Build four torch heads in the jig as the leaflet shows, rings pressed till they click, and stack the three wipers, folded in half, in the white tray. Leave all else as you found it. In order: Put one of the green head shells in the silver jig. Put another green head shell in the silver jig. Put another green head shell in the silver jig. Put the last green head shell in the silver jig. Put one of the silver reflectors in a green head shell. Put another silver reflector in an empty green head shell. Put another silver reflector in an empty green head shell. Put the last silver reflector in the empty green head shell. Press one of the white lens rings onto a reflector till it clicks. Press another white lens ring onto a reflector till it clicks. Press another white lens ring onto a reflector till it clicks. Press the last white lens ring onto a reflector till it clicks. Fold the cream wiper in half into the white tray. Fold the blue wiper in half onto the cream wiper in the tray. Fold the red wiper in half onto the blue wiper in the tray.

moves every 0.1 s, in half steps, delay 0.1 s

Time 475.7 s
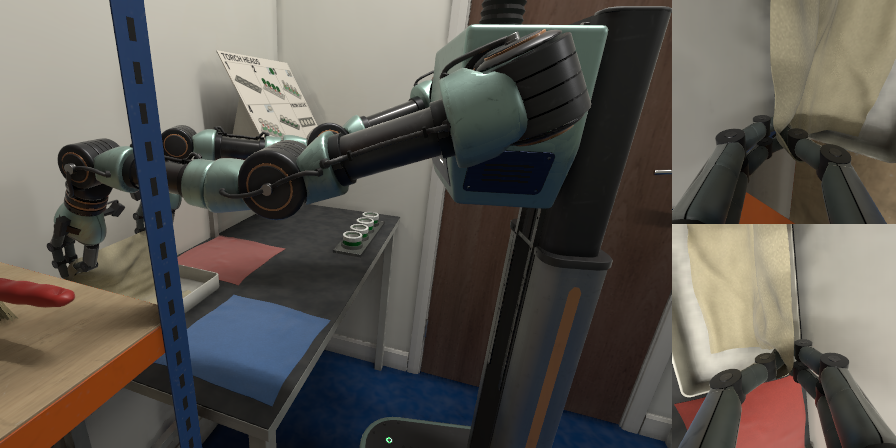C520 R394582446459591497415463537000t500495644i512501646m488500647e498528459 L379582403455588515583547469000t500500645i512496647m488499645e483529377

R486518507504502516500 L486518507505500514500
R488516507503502513500 L488516505505500514500
R490512506503502511500 L491512504505500512500
R495508505502502509500 L495508503502500507500
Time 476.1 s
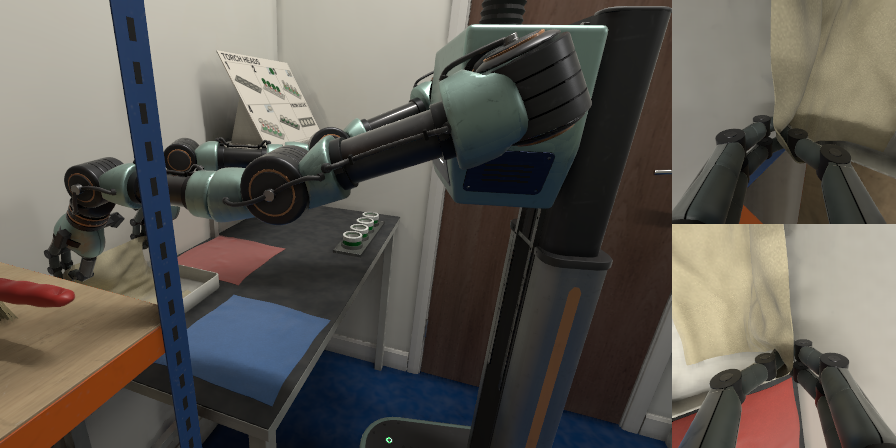C520 R390586448450587500420454538000t500495644i512501646m488500647e499530459 L375586405447583518578556471000t500500645i512496647m488499645e484530376

R499504502 L498502501501500504500
R501500502501500502500 L502498501
hold
hold
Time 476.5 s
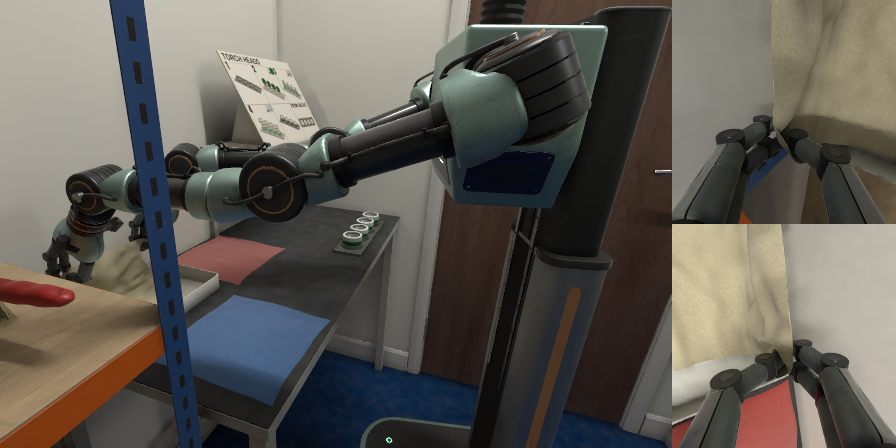C520 R389587448447585502422451538000t500495644i512501646m488500647e499530459 L373587405444581518576558472000t500500645i512496647m488499645e483529376

hold
hold
hold
L506496500
hold
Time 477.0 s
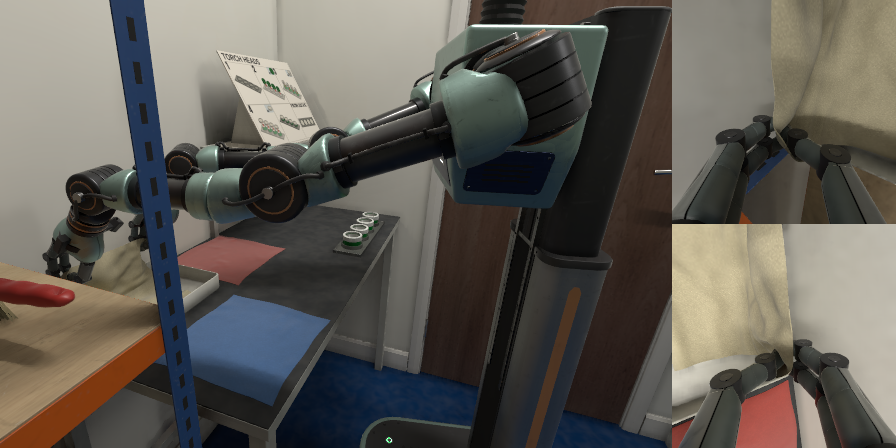C520 R389587448447585502422451538000t500495644i512501646m488500647e499530459 L373587405445581518576558472000t500500644i512496647m488499645e483530376

hold
hold
hold
hold
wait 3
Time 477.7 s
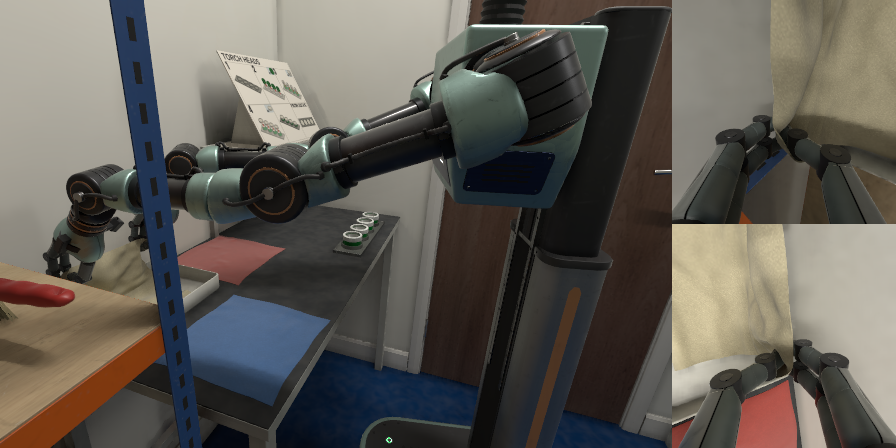C520 R389587448447585502422451538000t500495644i512501646m488500647e499530459 L374587405444581518576558472000t500500644i512496647m488499645e484530376

hold
hold
hold
hold
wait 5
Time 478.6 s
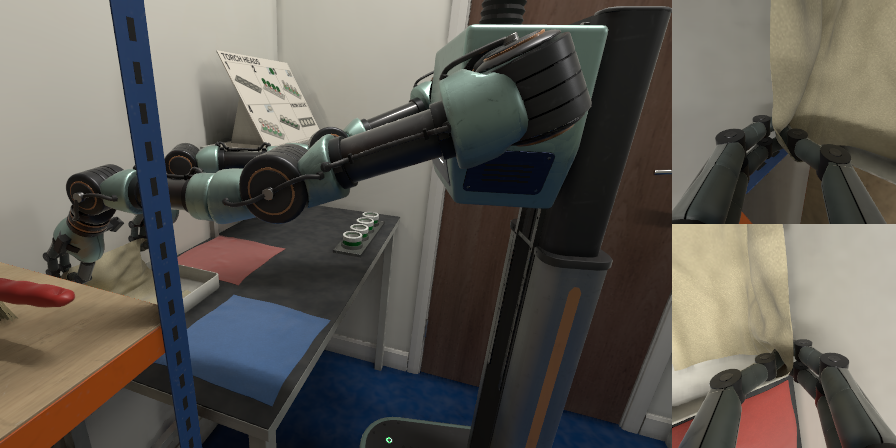C520 R389587448447585502422451538000t500495644i512501646m488500647e499530459 L374587405444581518576558472000t500500644i512495647m488499645e484530376

hold
hold
hold
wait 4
R508498500 L509496498
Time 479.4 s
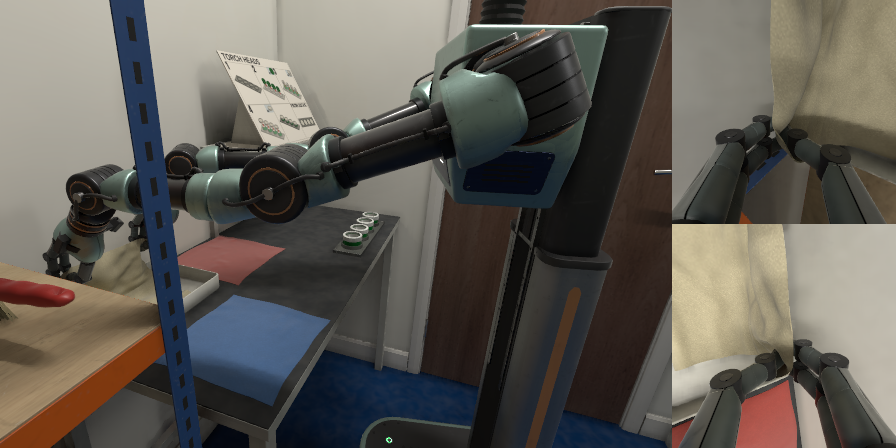C520 R389587448447585502422451538000t500495644i512501646m488500647e499530459 L374587405445581518576558472000t500500644i512495647m488499645e484530376

R511498499499500498500 L509498496501500498500
R514500495498498493500 L514502495499500496500
R514500495498498491500 L516500494498500493500
R520504493499498489500 L520504493497500489500
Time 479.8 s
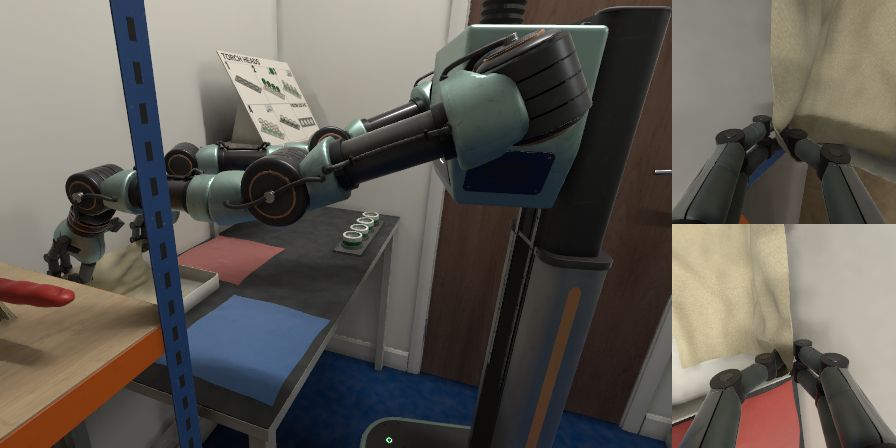C520 R390588447450587500420454538000t500495644i512501646m488500647e499530459 L375588404446582518577557472000t500500644i512495647m488499645e484531376

R525504492497498489500 L522504489495500486500
R525506490497496489500 L524506488495500486500
R525508490497496487500 L524506488497500487500
R525508492495498486500 L523508490497500487500
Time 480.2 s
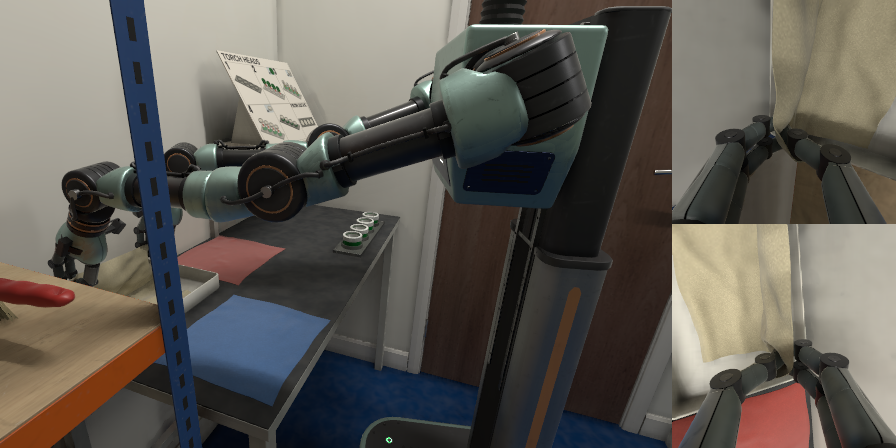C520 R395590445458591498415462537000t500495644i512501646m488500647e498528459 L379590402455588515582548470000t500500644i512495647m488499645e483529376

R523508492495498488500 L523508490497500489500
R522510494494498490500 L525510490496500491500
R525510492494498492500 L525512490498500493500
R527510493496498493500 L523512492498500493500
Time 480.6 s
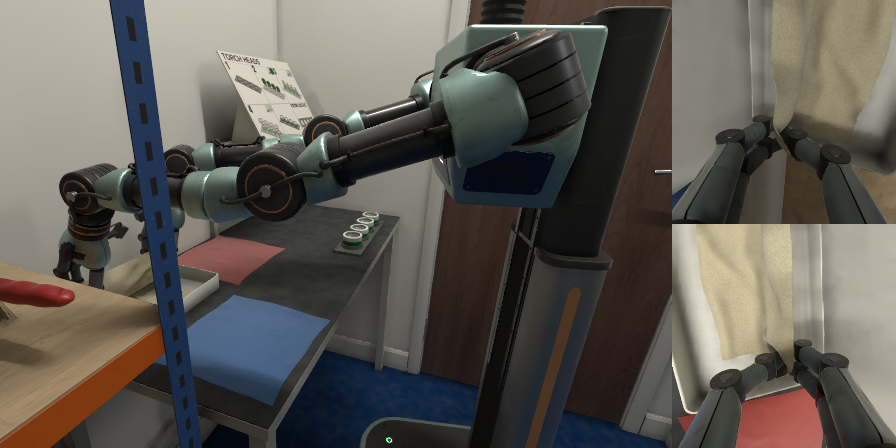C520 R398593443466594494412471537000t500495644i512501646m488500647e496524460 L383593400462591514586541469000t500500644i512495647m488499645e483529375

R527512493494498492500 L523512492498500493500
R522512494494498492500 L523510492498500493500
R522514494496498493500 L523514492498500493500
R522512494495498495500 L520514493498500493500
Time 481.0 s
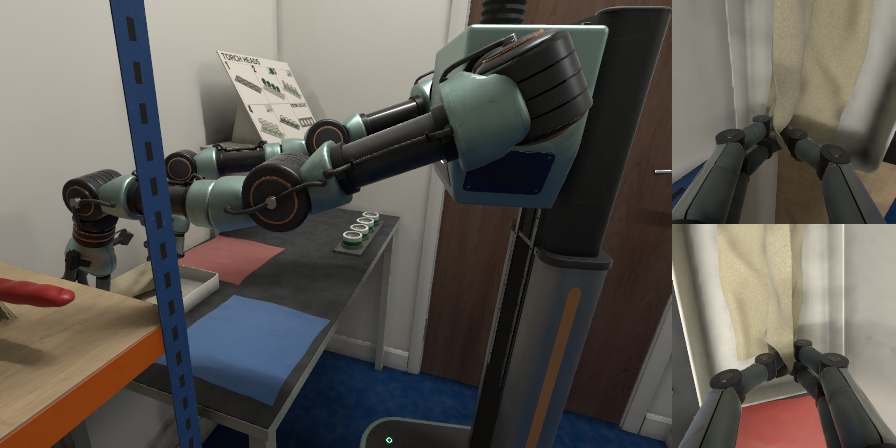C520 R402596441472595490410477536000t500495644i512501646m488500647e497526460 L387596398466593512588536469000t500500644i512495647m488499645e484532375

R524516494493498494500 L519514493498500493500
R522516496493498494500 L520514493496500491500
R522516496493500494500 L520514493496500493500
R522514496495500495500 L520514493498500493500
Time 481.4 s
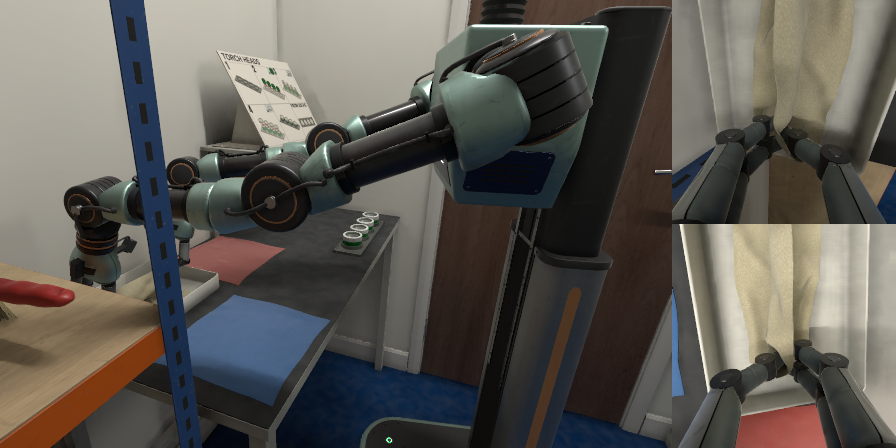C520 R406600439476596485408483536000t500495644i512501646m488500647e497528461 L390600397472595510590530468000t500500644i512495647m488499645e484532374

R522516496495498495500 L520516493498500493500
R519516497495498497500 L519516493497500495500
R519516499495498497500 L518516494499500496500
R517514498496498499500 L516514496499500496500
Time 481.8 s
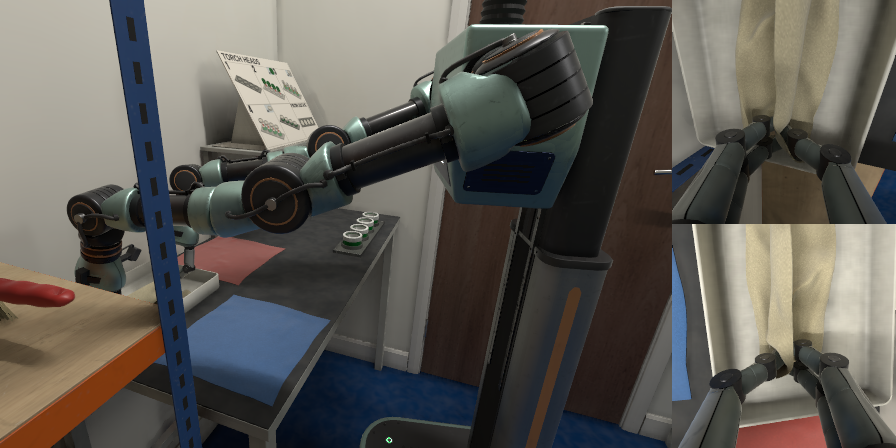C520 R409605438480596482407487536000t500495644i512501646m488500647e498529461 L393605395476597508591526467000t500500644i512495647m488499645e484533374

R515510500498498499500 L512510495
R513508499498498499500 L511506497
R508500500 L509502496
R508498500
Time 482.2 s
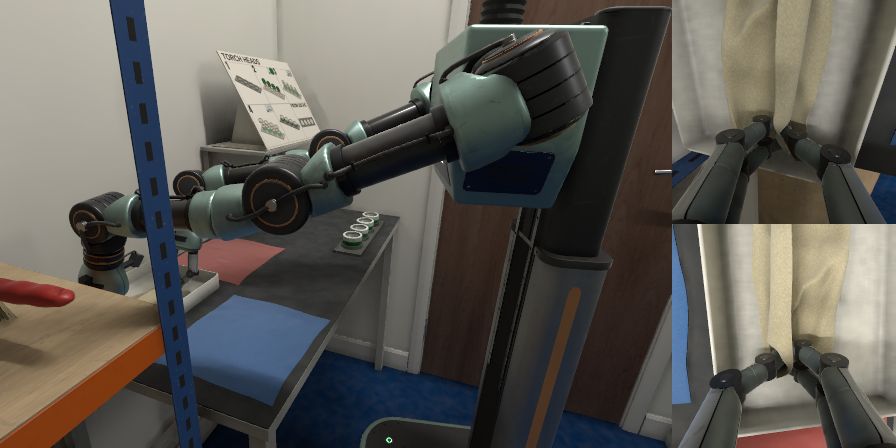C520 R411607438481596480407489535000t500495644i512501646m488500647e499531462 L395607395477597508591524467000t500500644i512495647m488499645e485533374

L506496500
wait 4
R506496500
hold
hold
hold
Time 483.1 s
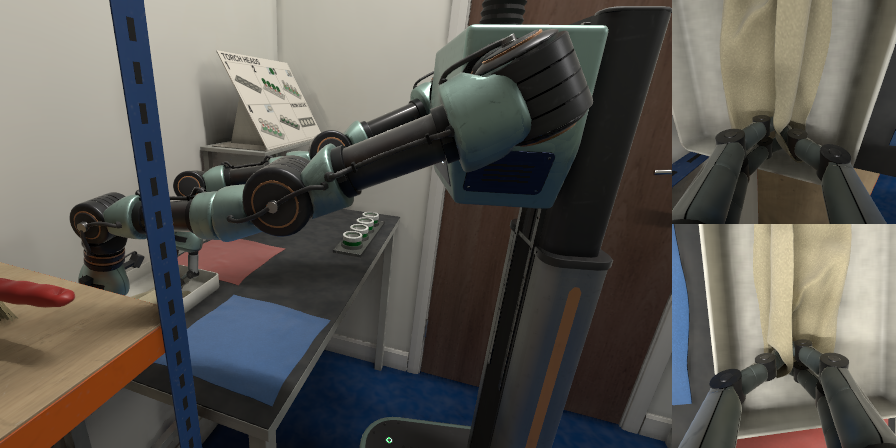C520 R411608438481596480407489535000t500495644i512501646m488500647e499532461 L395607395477597508591524467000t500500644i512495647m488499645e485534374

R506494502 L504494499
R504490501 L504492499499500502500
R501488502501500502500 L502486501501500504500
R499484504 L501482502503500505500
R497480503501500502500 L497476503502500507500
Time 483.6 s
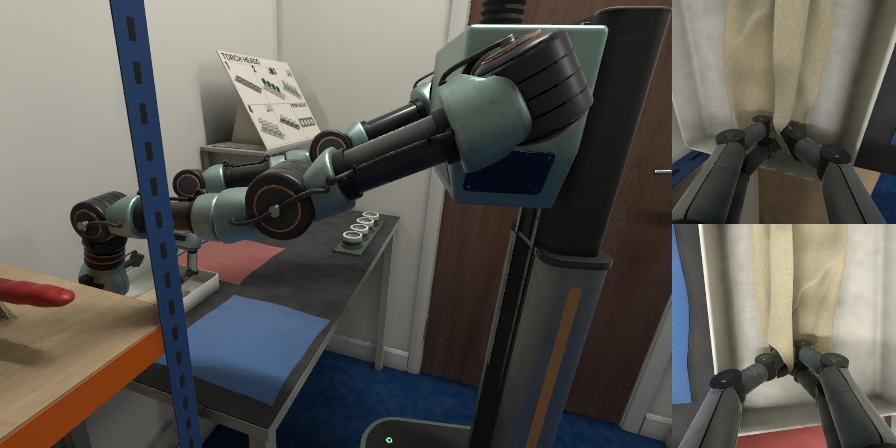C520 R410606438480596480407488535000t500495644i512501646m488500647e499532461 L394606395476597508591526467000t500500644i512495647m488499645e486536374

R492476506503500503500 L495474503502500509500
R493476504503500503500 L495472503504500509500
R493474504503500505500 L495472503504500509500
R495476505503500505500 L493472502502500509500
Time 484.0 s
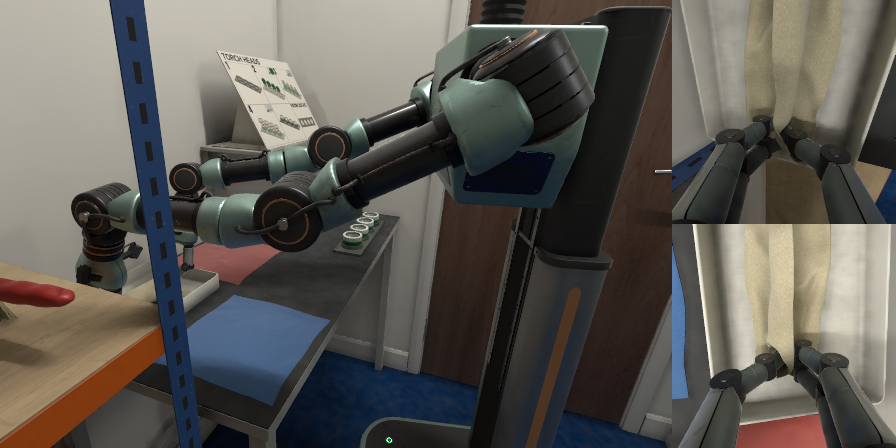C520 R408602439478596482407485534000t500495644i512501646m488500647e498529461 L392601396470595510589532468000t500500644i512495647m488499645e488540374

R492478506503500505500 L493474504502502509500
R490480508504500507500 L490476506504502509500
R488480507504500507500 L486478505504500507500
R488482505504502507500 L486478505504498507500
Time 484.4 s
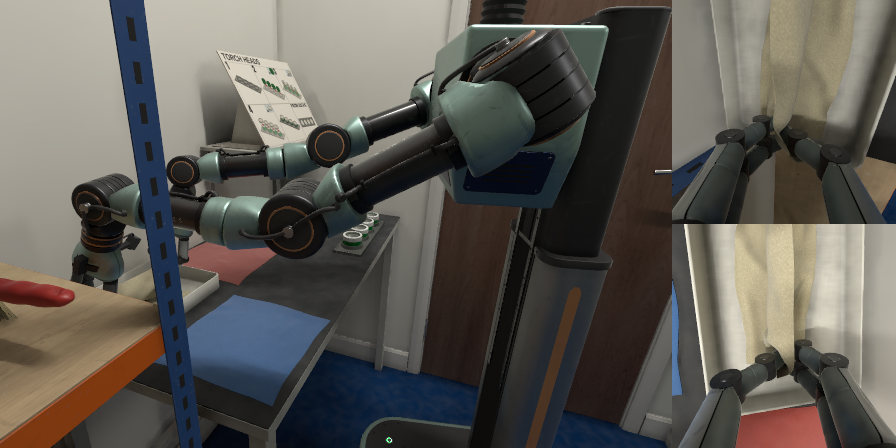C520 R404598440474595485408480534000t500495644i512501646m488500647e498529461 L390596396464592512587538468000t500500644i512495647m488499645e490542373

R486480507504502509500 L484478506504500507500
R490486508504502509500 L483480508502500509500
R487484509503502511500 L483480508502500509500
R488484507503502511500 L485482508504500507500
